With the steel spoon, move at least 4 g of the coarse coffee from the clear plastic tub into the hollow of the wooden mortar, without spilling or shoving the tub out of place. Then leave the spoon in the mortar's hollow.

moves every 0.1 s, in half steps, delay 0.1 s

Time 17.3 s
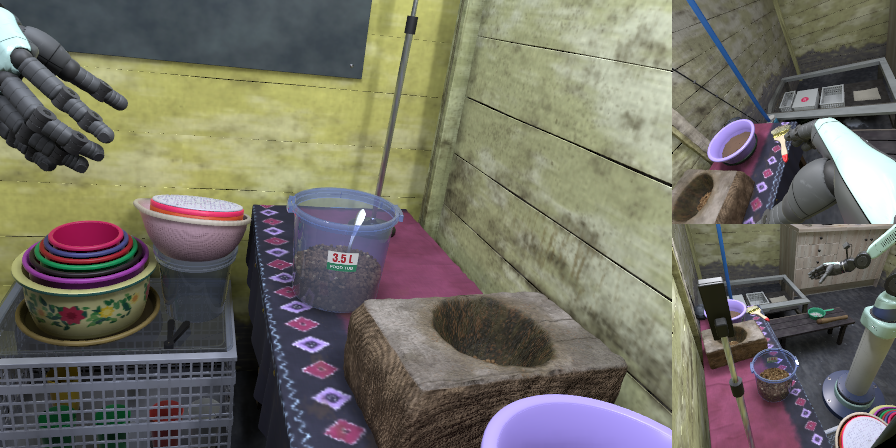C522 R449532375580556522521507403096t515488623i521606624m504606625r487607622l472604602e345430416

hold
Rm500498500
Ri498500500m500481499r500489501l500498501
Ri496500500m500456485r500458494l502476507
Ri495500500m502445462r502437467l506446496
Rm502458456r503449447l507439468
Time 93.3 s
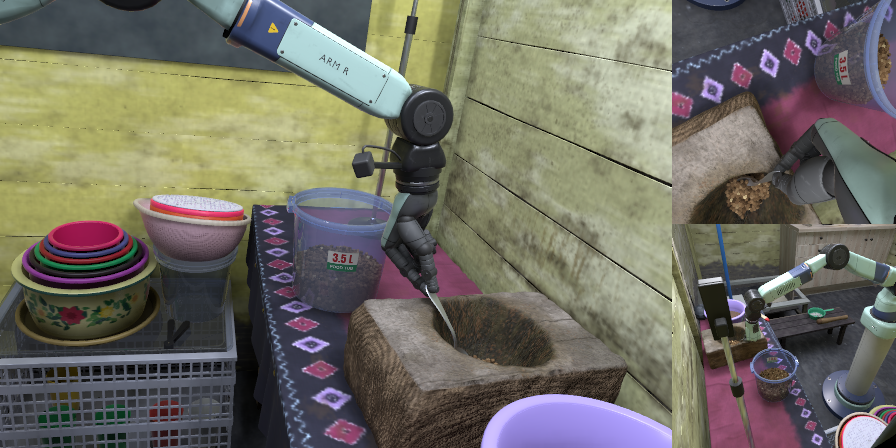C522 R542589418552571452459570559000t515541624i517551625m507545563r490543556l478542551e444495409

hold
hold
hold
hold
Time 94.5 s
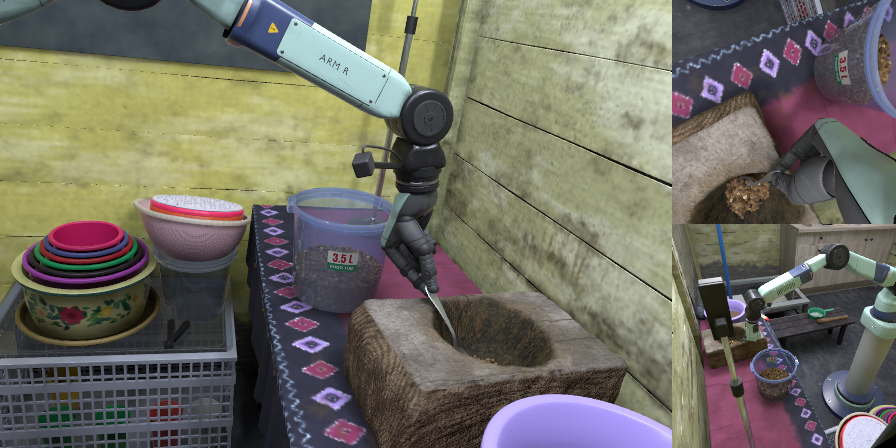C522 R542589418552571452459570559000t516541624i517551625m507545563r490543556l478542551e444495409

hold
hold
hold
hold
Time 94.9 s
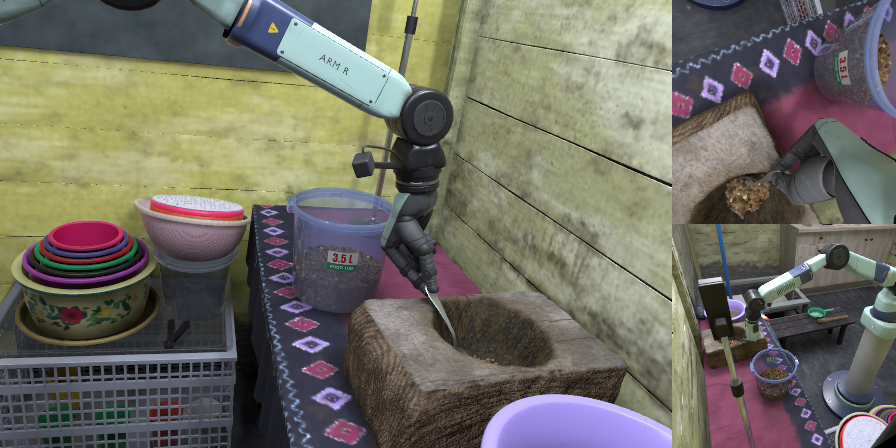C522 R542589418552571452459570559000t516541624i517551625m507545563r490543556l478542551e444495409

hold
hold
R504494499502500500500
R508486499504498501500
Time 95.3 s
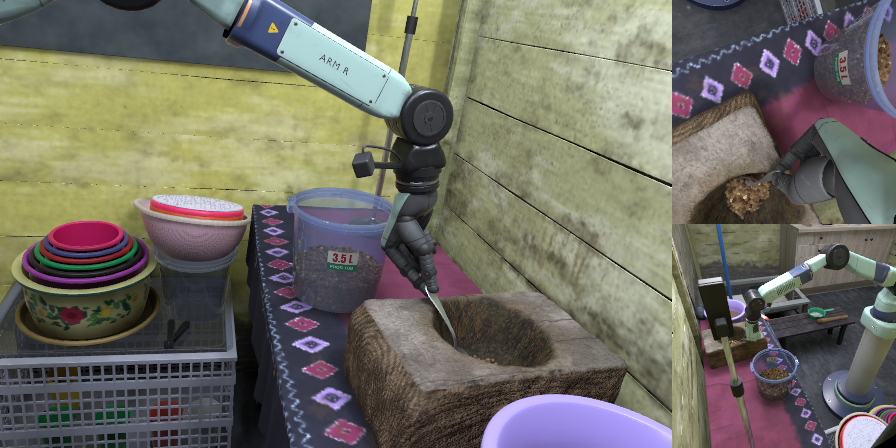C522 R542589418552571452459570559000t516541624i517551625m507545563r490543556l478542551e444495409

R512476500509496505500
R514468498511496506500
R513464496512494510500
R513462492512494510500
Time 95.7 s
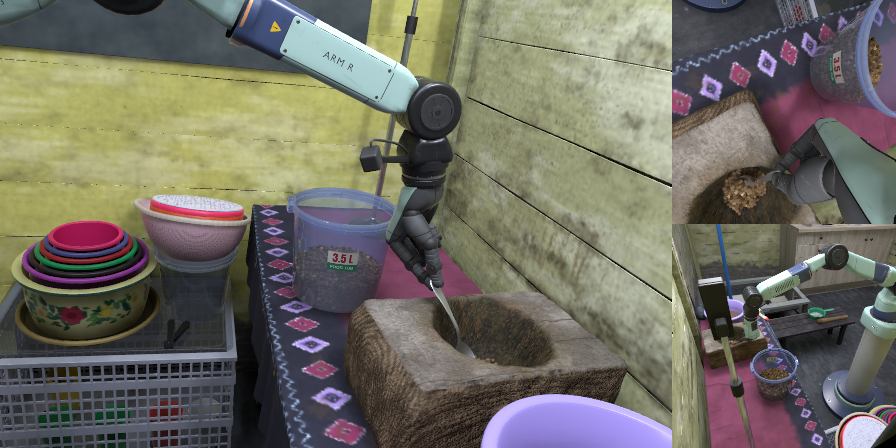C522 R543586418551574456457567561000t516541624i517551625m507545563r490543556l478542551e444496407

R510462488512492512500
R510458486510494512500
R508454486508494511500
R505448493505496507500
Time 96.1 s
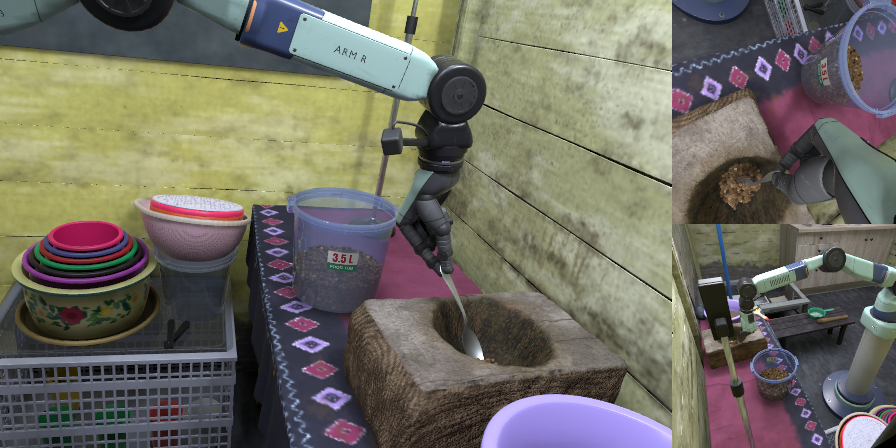C522 R545579417548580463450559563000t516541624i517551625m507545563r490543556l478542551e445500405

R497434496500494502500
R490424500497490496500
R475412508492486489500
R459408521491482485500
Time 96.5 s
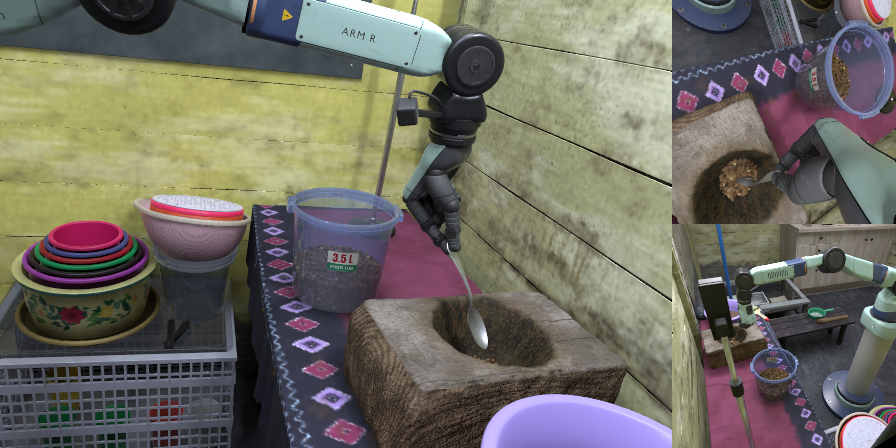C522 R545570416547581466446557562000t516541624i517551625m507545563r490543556l478542551e445499405

R438418553491482485500
R423432584492484487500
R411448610494486491500
R407456623495488493500
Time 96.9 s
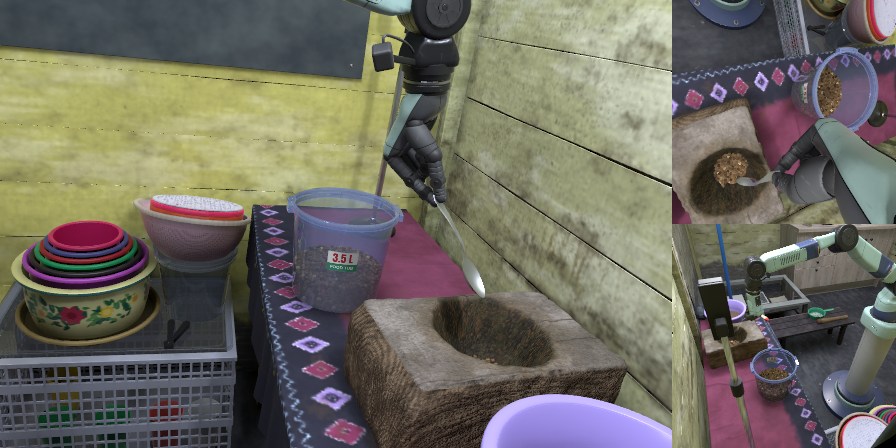C522 R537556423557575468446564554000t516541624i517551625m507545563r490543556l478542551e435476404

R404460628497488492500t508531484i506471484
R405462632497490492500
R405466632497490492500
R407476631497490494500
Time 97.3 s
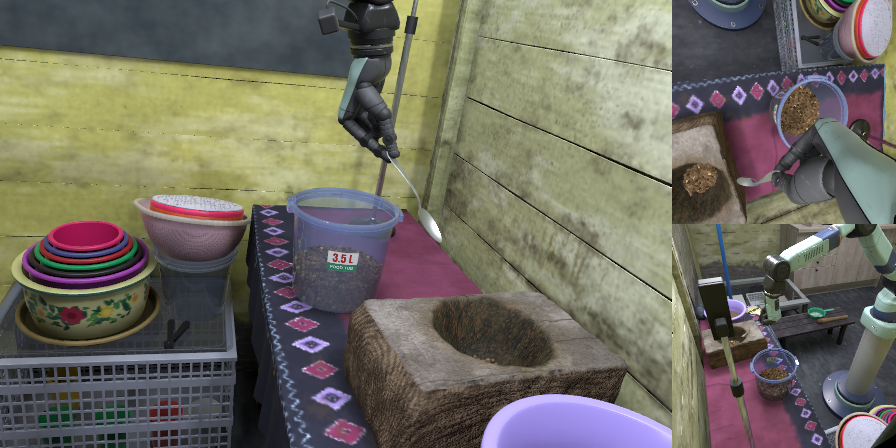C522 R521548444563571470446569548000t516541624i517551625m507545563r490543556l478542551e425461411

R406496628500492498500
R409520623501496504500
R421548609503498508500
R436570592504498513500
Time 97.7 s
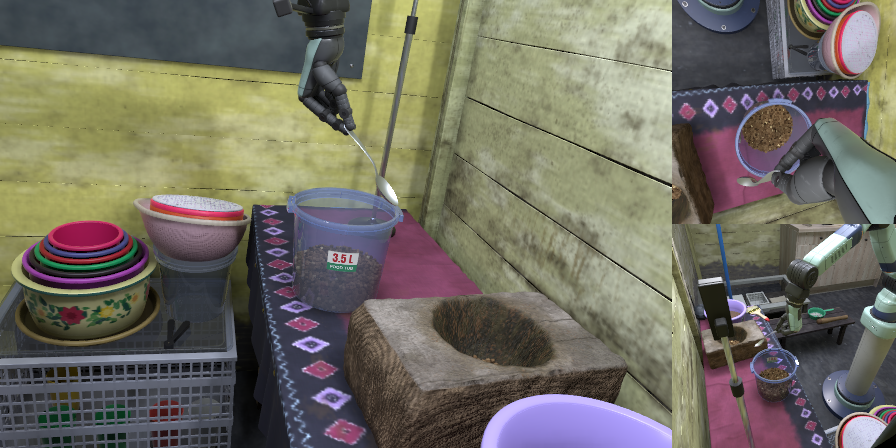C522 R506546466566570472445570545000t516541624i517551625m507545563r490543556l478542551e417455420

R461594559507500519500
R483610531510500525500
R505614507513500526500
R519610495512500524500
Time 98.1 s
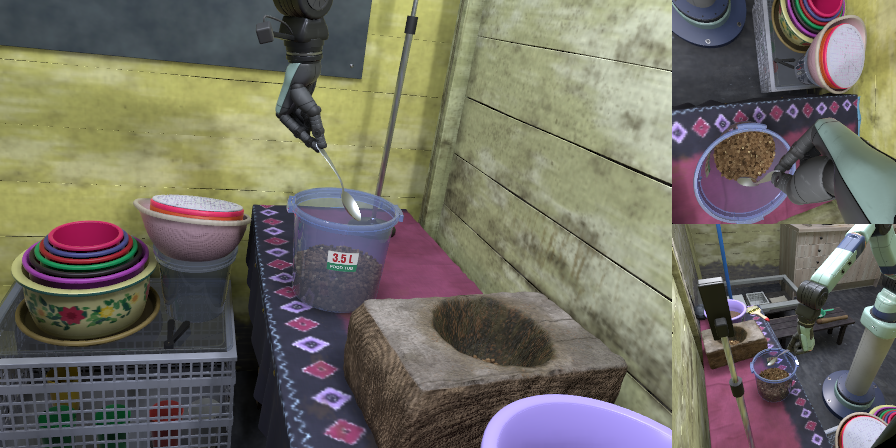C522 R497560478559577474438563547000t516541624i517551625m507545563r490543556l478542551e422461425

R531596489510500521500
R538582483507500517500
R542568483503500508500
R542558483499500496500
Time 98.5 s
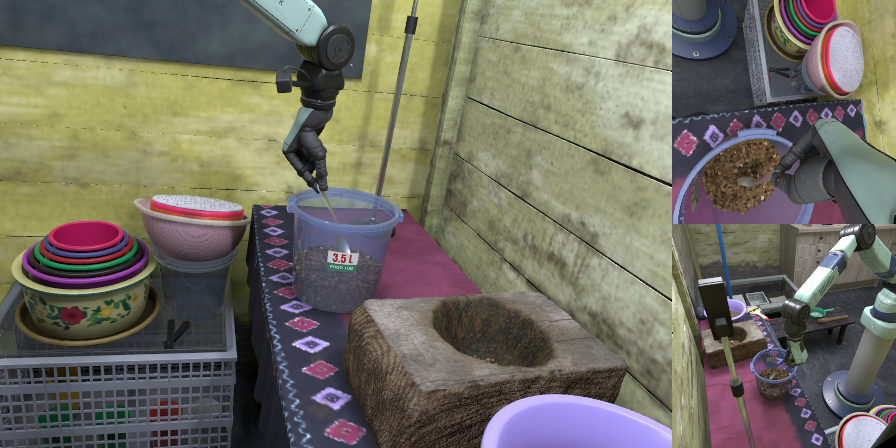C522 R501578477548585479431552550000t516541624i517551625m507545563r490543556l478542551e432474424

R540548483495500483500
R536538486492498477500
R527522489489498473500
R513506494489500473500
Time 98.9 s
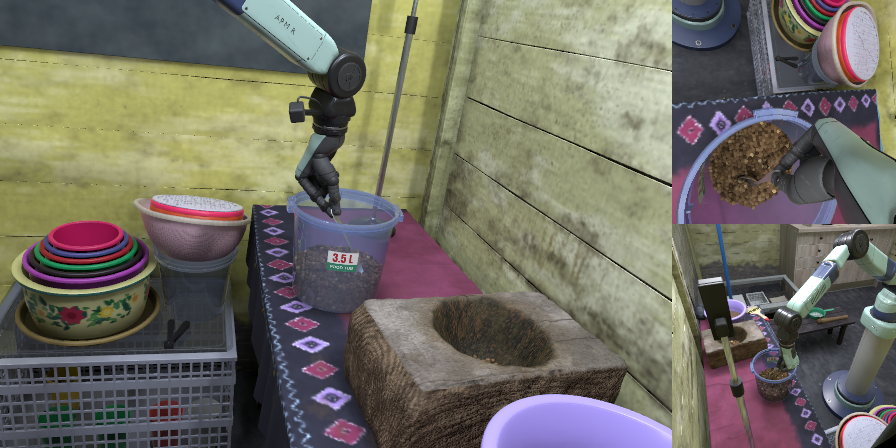C522 R508586474553582478434556549000t516541624i517551625m507545563r490543556l478542551e436480425

R498486500489500471500
R487472504489500471500
R477462510486500468500
R473462511486500466500
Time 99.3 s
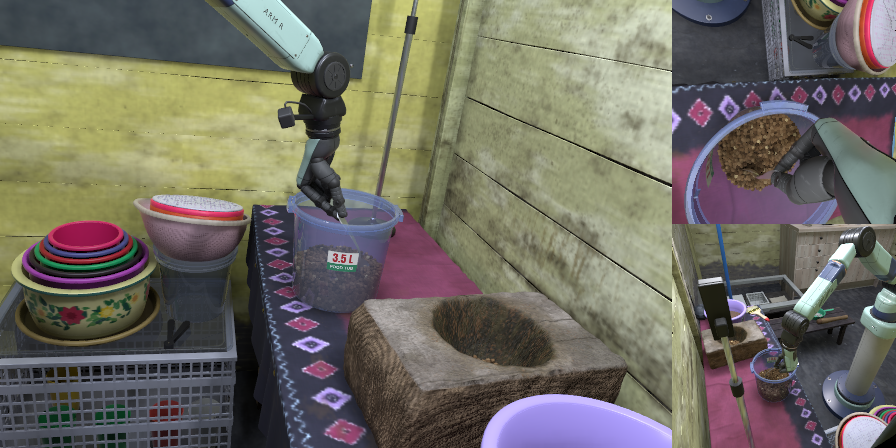C522 R510585474565571473443569545000t517541624i517551625m507545563r490543556l478542551e432475430

R470464513483500462500
R470466513483500460500
R468470516483500458500
R468474514483500458500
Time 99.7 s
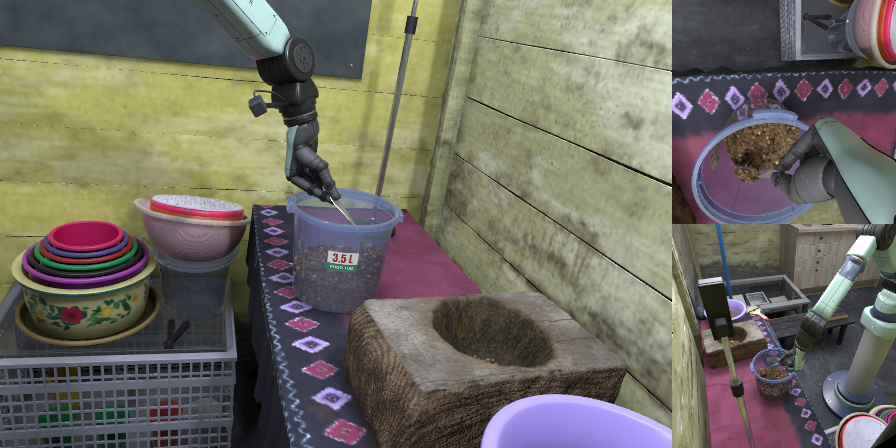C522 R505579475578554467459583539000t517541624i517551625m507545563r490543556l478542551e421466440

R464482514483500458500
R462486515482500456500
R460490517482500456500
R462490517482500454500e382542632
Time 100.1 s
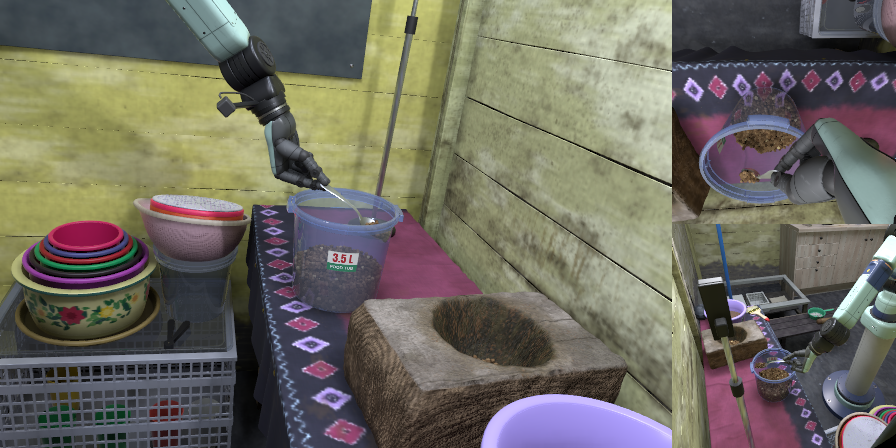C522 R500574477588530463480593530000t517541624i517551625m507545563r490543556l478542551e405463458

R468488514482500456500e385556623
R475484510482500456500e391566610
R481482507485500462500
R487484506489500469500t505532483
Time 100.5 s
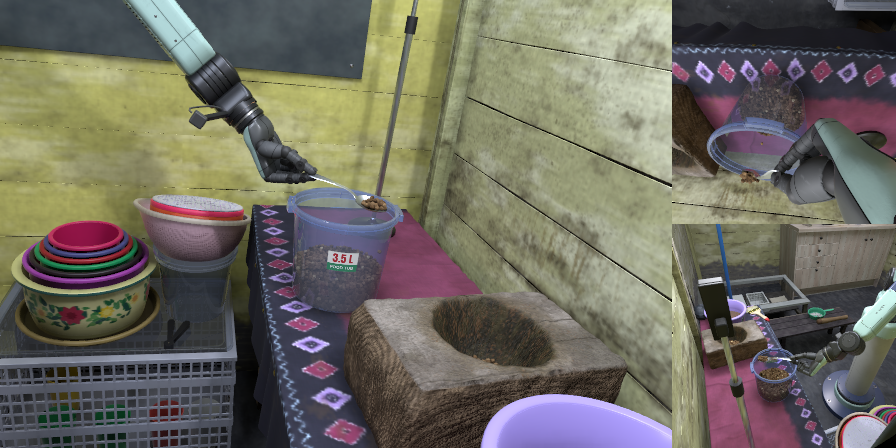C522 R495571479592504462504598520000t517541624i517551625m507545563r490543556l478542551e386470479

R492490503493500481500
R496496503
hold
hold
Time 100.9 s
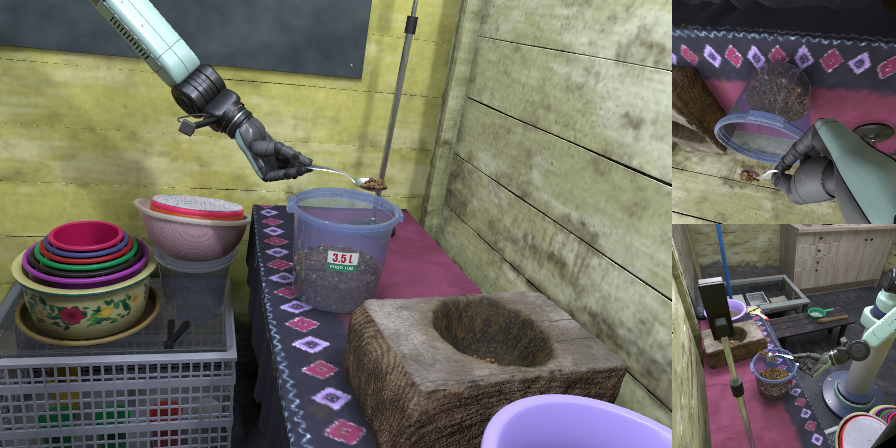C522 R493569480592489462517597515000t516541624i517551625m507545563r490543556l478542551e377477487

R500500500
hold
hold
hold
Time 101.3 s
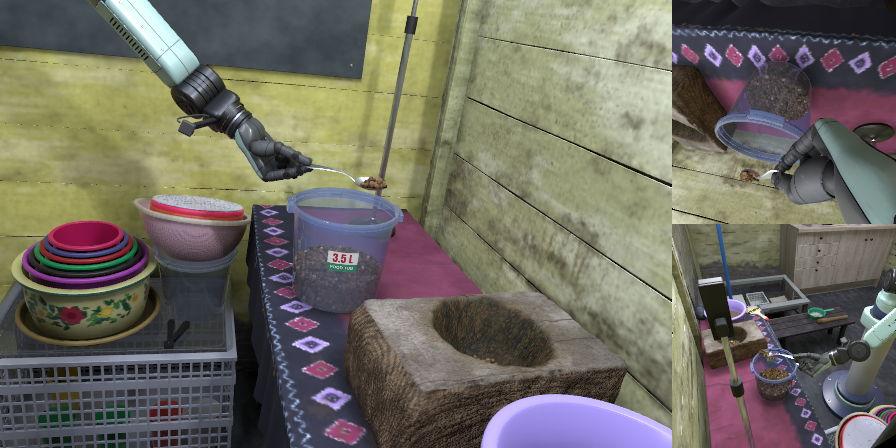C522 R493569480592489462518597515000t516541624i517551625m507545563r490543556l478542551e377478487

hold
R504496499492502501500
R510490496482504503500
R516484489473506507500
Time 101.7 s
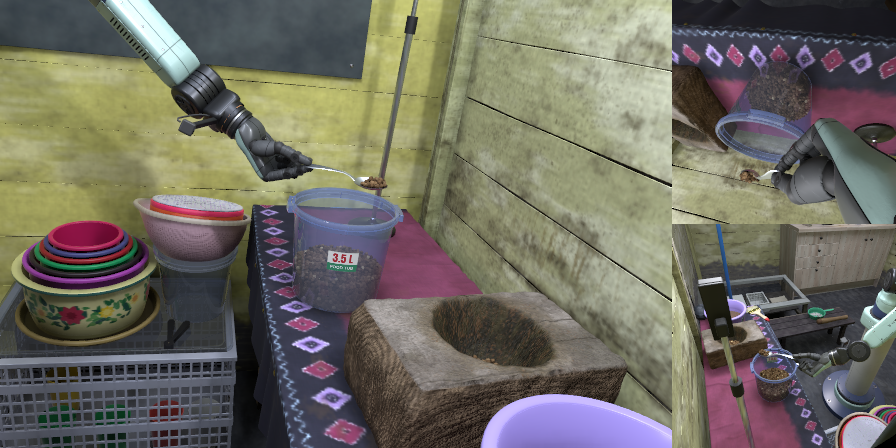C522 R493568480592489462518598513000t516541624i517551625m507545563r490543556l478542551e377477487

R523482478467504508500
R531484454471498507500
R538490427479492506500
R544496401489486504500
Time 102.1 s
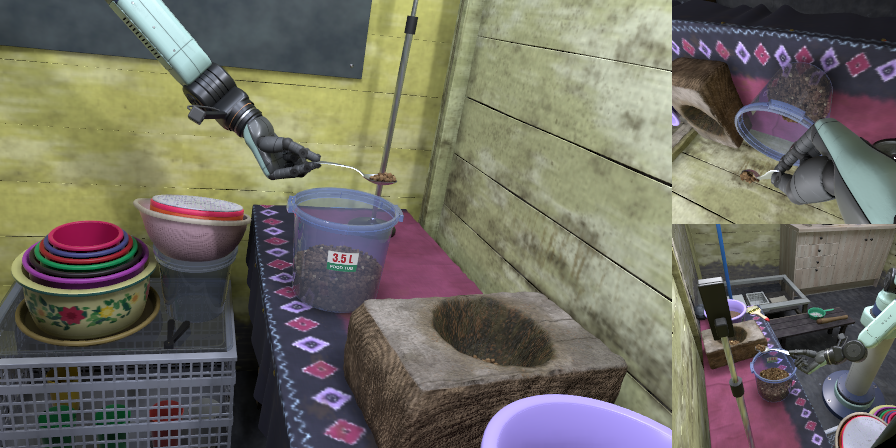C522 R497565476592486463514599496000t516541624i517551625m507545563r490543556l478542551e384476483

R544502389496482503500
R539504396498482502500
R530504412500484502500e493542528
R524504427498488502500e528500487
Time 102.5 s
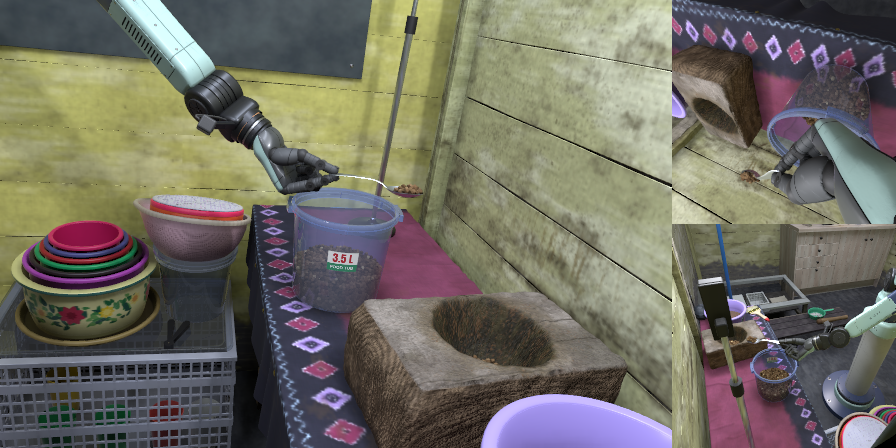C522 R505566459595486473513599494000t516541624i517551625m507545563r490543556l478542551e384479485

R522504429500488502500e571452439
R529504420500486502500e607422391
R537504407500482502500e624414357
R545504393500478502500e626424337
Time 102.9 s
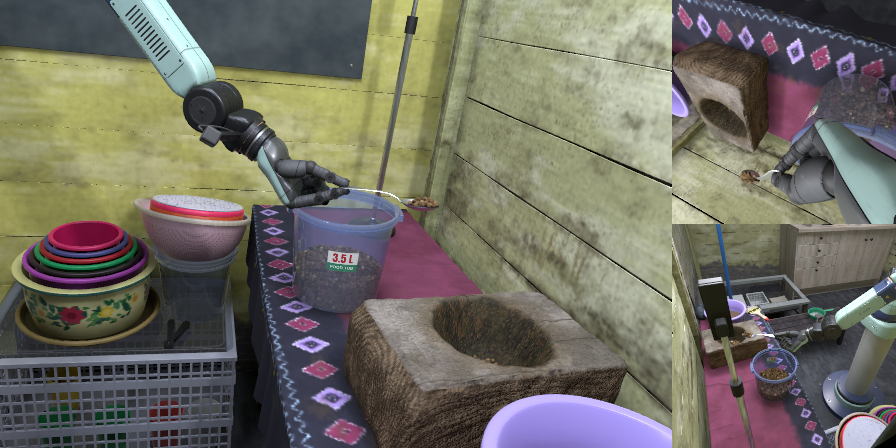C522 R509566446597487479512599495000t516541624i517551625m507545563r490543556l478542551e393475479

R547502382500476502500e617442330
R543502393500478502500e592460350
R532502413500482502500e569472367
R524504437500486502500e558476362
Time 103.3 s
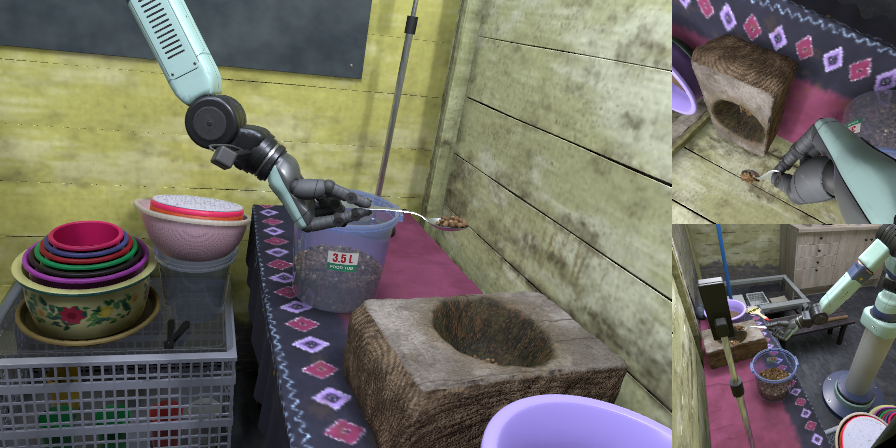C522 R516567428599488491511599496000t516541624i517551625m507545563r490543556l478542551e412465453

R521504446500488502500e553476335
R520504448500490502500e550482303
R522502450500490500500e540494284
R520500450500490500500e529512276
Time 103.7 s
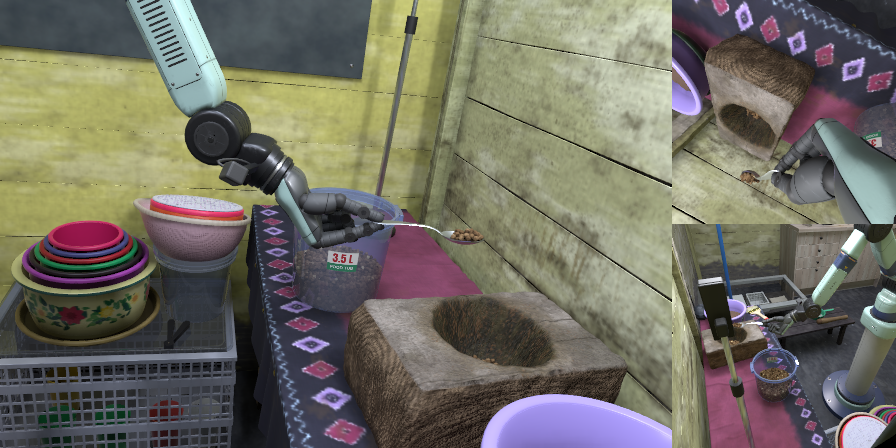C522 R520568419599490497510599497000t516541624i517551625m507545563r490543556l478542551e421461428

R522500450500490500500e517530276
R522500448500490502500e502544285
R521500446500490502500e491556301
R526506439499488506500e484556336
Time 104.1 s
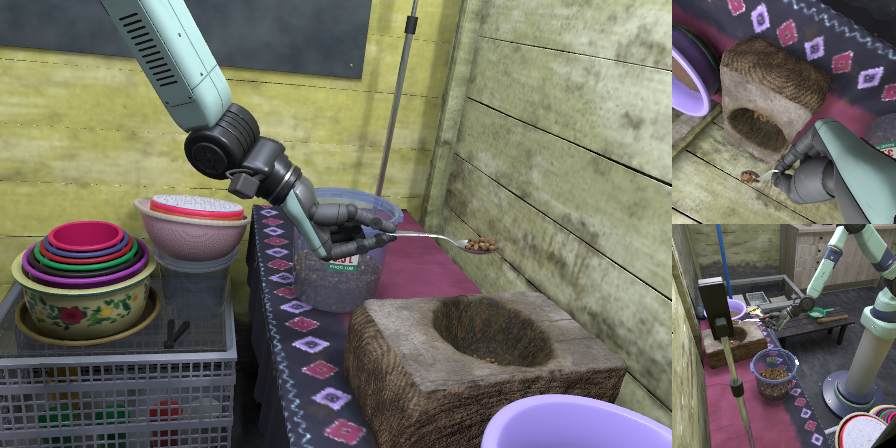C522 R523568411600490502510600498000t516541624i517551625m507545563r490543556l478542551e425464392

R529516434500486510500e482544383
R531534446498488523500e494522454
R527550467496492535500e514498532
R522556488495496543500e528476607
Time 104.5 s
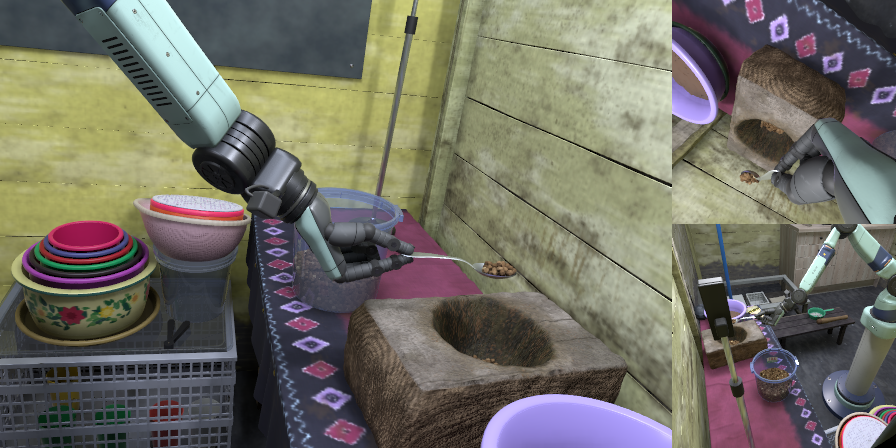C522 R528572401600498508502600498000t516541624i517551625m507545563r490543556l478542551e423472370

R520550499496498547500e535466671
R523530502495500543500e532470710
R525510504496500537500e523486721
R525492504495502533500e514506704
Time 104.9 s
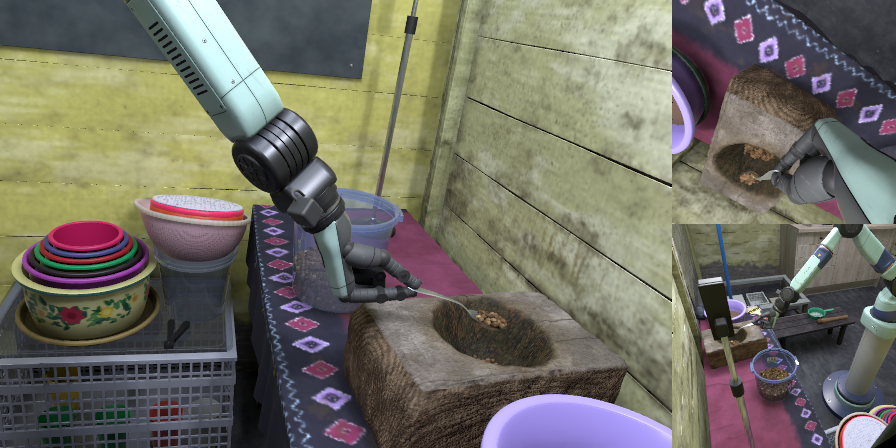C522 R531581401597524510476597495000t516541624i517551625m507545563r490543556l478542551e428468391

R527488506496502535500
R529486505495502541500
R535486502494502548500
R539484502492500550500
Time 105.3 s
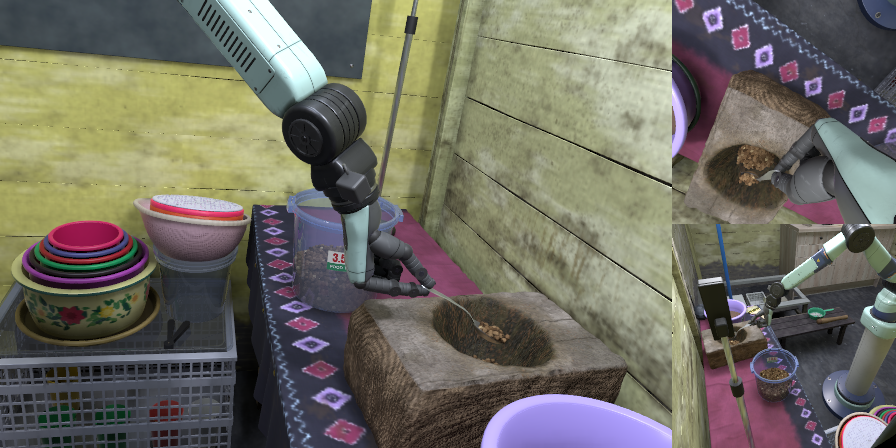C522 R536580402589544509457590493000t516541624i517551625m507545563r490543556l478542551e431471421

R541482503492500550500
R543482503492500548500e548600508
R539484504493502542500e549602492
R533488503494500536500e545602480
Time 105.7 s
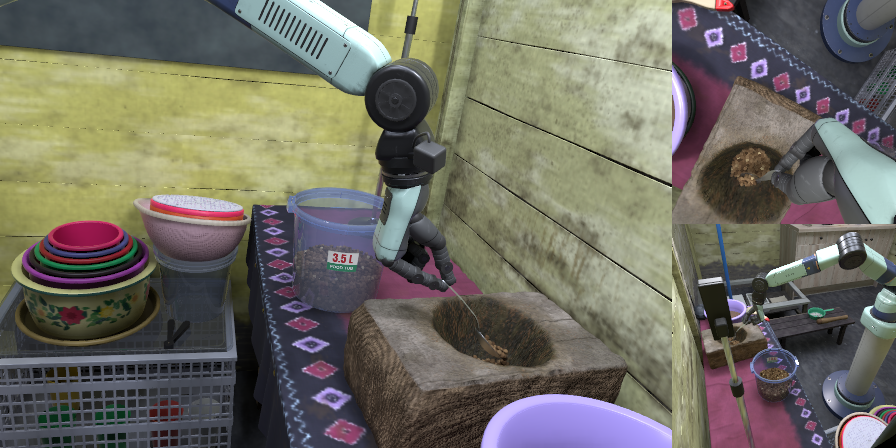C522 R542578402573568506433574490000t516541624i517551625m507545563r490543556l478542551e437484429

R521492505498500525500
hold
R504500501501500504500
hold
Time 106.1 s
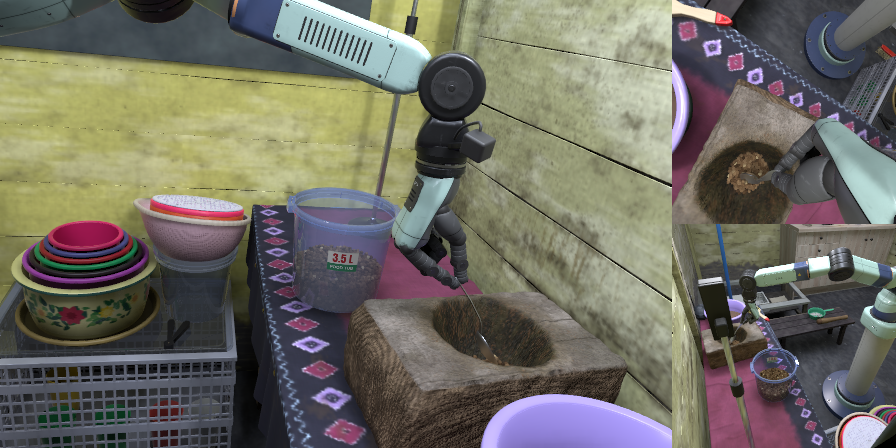C522 R545577403563577505423563489000t516541624i517551625m507545563r490543556l478542551e443498426

hold
hold
hold
hold
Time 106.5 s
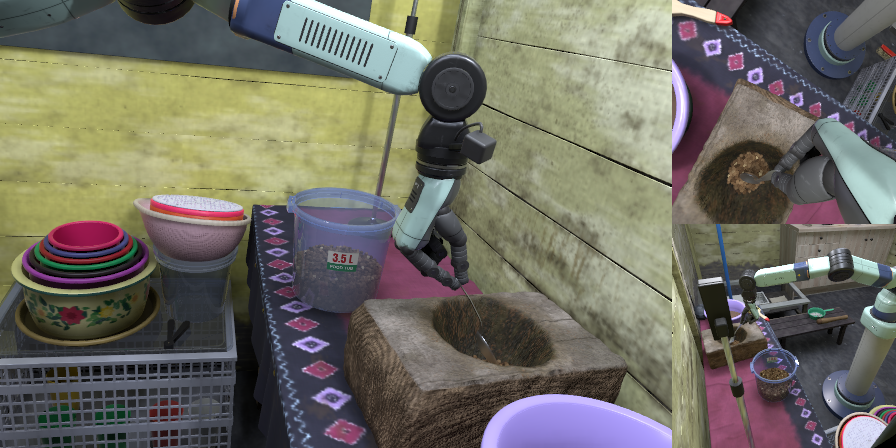C522 R545577403563577505424564489000t516541624i517551625m507545563r490543556l478542551e443498425

hold
hold
R498508500501500496500
R494518499500500490500
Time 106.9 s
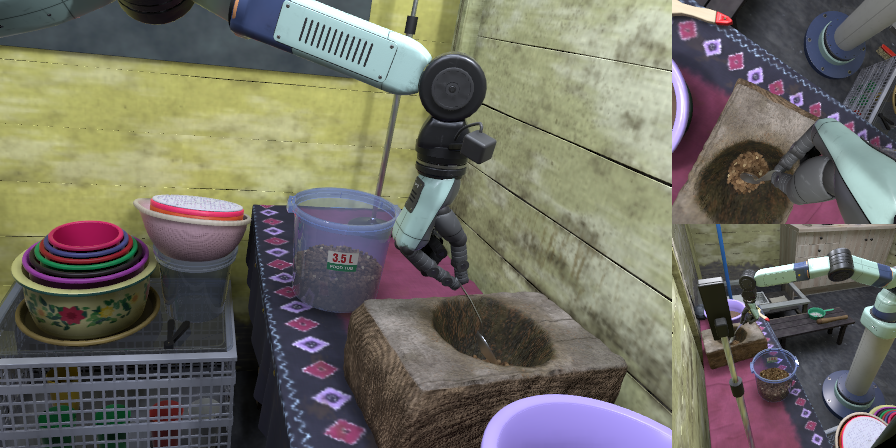C522 R545577403564577505424564489000t516541624i517551625m507545563r490543556l478542551e443498425

R488532500501500484500
R484542499502500477500
R484546499504500475500
R485542496502500475500t504531484
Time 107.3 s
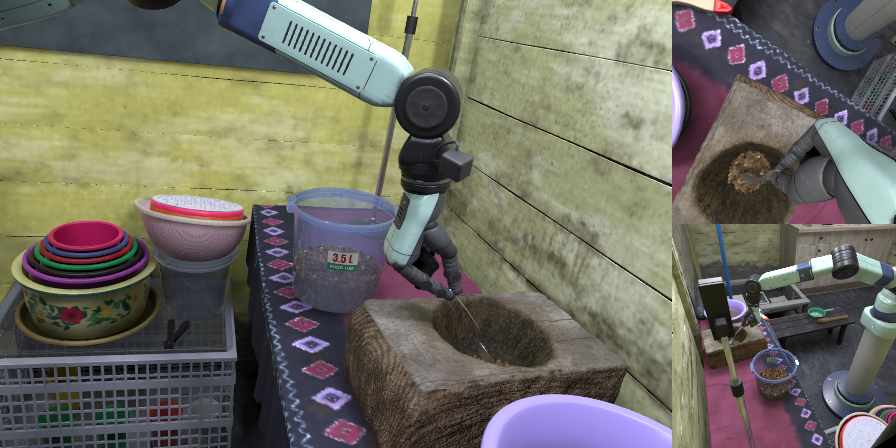C522 R544582402571571506430571489000t516541624i517551625m507545563r490543556l478542551e441494429

R488536500503500479500
R492526499501500484500
R494516499
hold
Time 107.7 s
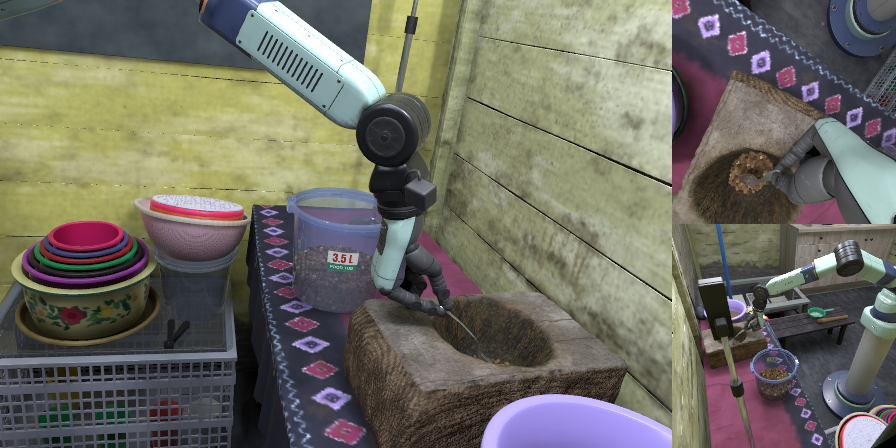C522 R542588402578562507439579490000t516541624i517551625m507545563r490543556l478542551e439490432

hold
hold
hold
Rt503523490i504479490
